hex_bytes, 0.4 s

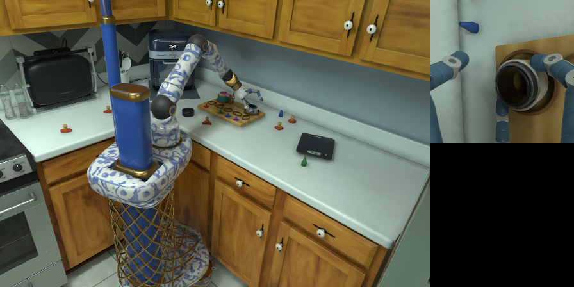R 260 719 1727, 70 71 5, -71 70 -6, 77, tips 0 -52 147, 39 23 147, -38 22 147. Base. Camera 795, 2 50 87, 100 -4 0

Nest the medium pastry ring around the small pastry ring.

8008008008008008005AC80080080088C83A807774839807800800800
